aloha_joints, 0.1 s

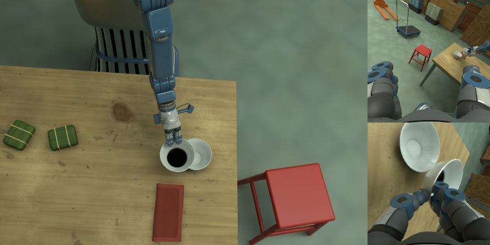R joints 53 40 -16 111 6 -28 1, 247 -667 146, 21 -60 -77, 24 -73 64, 0, tips 0 -10 115, 15 11 120, -15 11 120. L joints 16 31 -2 146 -73 -55 105, 376 60 322, 49 -81 -33, -71 -59 39, 115, tips 0 72 116, 15 -71 117, -15 -71 117. Torso joints 265. Camera 230 -1072 1325, 4 37 -93, 100 4 6
[0.286, 0.546, -0.039, 2.554, -1.276, -0.952, 1.835, 1.00, 0.000, 0.072, 0.116, 0.015, -0.071, 0.117, -0.015, -0.071, 0.117, 0.930, 0.703, -0.286, 1.931, 0.110, -0.483, 0.025, 0.00, 0.000, -0.010, 0.115, 0.015, 0.011, 0.120, -0.015, 0.011, 0.120, 0.265]

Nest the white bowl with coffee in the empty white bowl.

[0.287, 0.546, -0.039, 2.554, -1.278, -0.952, 1.836, 1.00, 0.000, 0.072, 0.116, 0.015, -0.071, 0.117, -0.015, -0.071, 0.117, 0.783, 0.743, -0.341, 1.924, 0.265, -0.496, -0.019, 0.00, 0.000, 0.010, 0.098, 0.016, -0.011, 0.105, -0.016, -0.012, 0.104, 0.265]
